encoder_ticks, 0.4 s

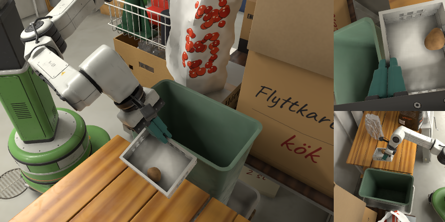R joints 117 83 -76 61 -81 78 -6, 501 -627 167, 50 -10 -86, -70 -64 -33, 5. Torso joints 425. Camera 465 -1091 679, 7 73 -68, 99 -11 -1
3376,2996,1188,2744,1129,2935,1977,5,425

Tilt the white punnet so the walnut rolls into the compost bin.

3404,2984,1219,2900,1221,2983,2190,0,425
